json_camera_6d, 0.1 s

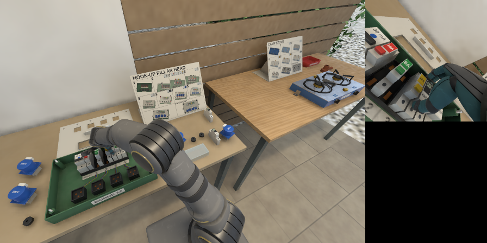R -334 124 722, 1 71 70, -42 -63 65, 39, tips 11 9 104, 17 61 105, 3 62 105. Base. Camera 662, 0 -71 -70
{"arm": {"position": [-0.334, 0.124, 0.722], "rotation": [-0.907, 0.304, -0.293, -0.422, -0.632, 0.650], "gripper": 0.039, "thumb": [0.011, 0.009, 0.104], "index": [0.017, 0.061, 0.105], "middle": [0.003, 0.062, 0.105]}, "base": [0.000, 0.000, 0.000]}

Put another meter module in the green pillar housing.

{"arm": {"position": [-0.332, 0.125, 0.723], "rotation": [-0.908, 0.305, -0.288, -0.419, -0.628, 0.655], "gripper": 0.025, "thumb": [0.014, 0.034, 0.100], "index": [0.017, 0.048, 0.102], "middle": [0.003, 0.054, 0.103]}, "base": [0.000, 0.000, 0.000]}
